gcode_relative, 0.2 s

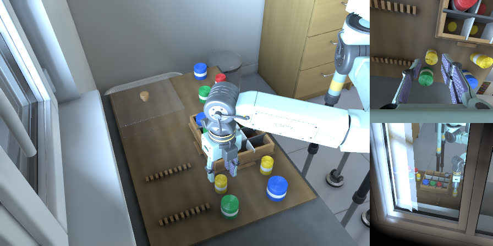R 720 98 99, 0 0 -100, -100 -9 0, 48. Base. Camera 950 540 781, -22 -68 -70, -93 37 -7

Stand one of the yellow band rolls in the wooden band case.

G91 G1 X-0.1 Y0.6 Z-16.2
